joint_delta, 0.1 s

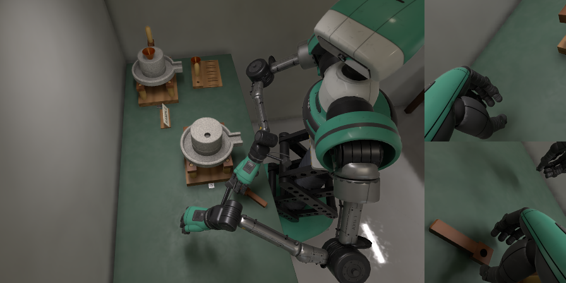R joints 61 9 -94 109 28 -65 47, 286 187 51, 0 0 -100, 52 86 0, 48, tips 15 15 124, 21 78 125, 4 78 125, -13 79 122, -27 81 109. L joints -8 49 17 120 50 -71 8, 442 372 120, 0 -1 -100, -100 10 0, 20, tips 15 -30 124, 21 -64 126, 4 -64 125, -13 -65 122, -28 -67 110. Torso joints 260. Base. Camera 354 615 976, 8 -55 -83, -99 -15 0

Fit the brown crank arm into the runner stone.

R497500497496496504500501t500500500i500500500m500500500r500500500l500500500 L500500500500500500499501t500500500i500500500m500500500r500500500l500500500 B500500500
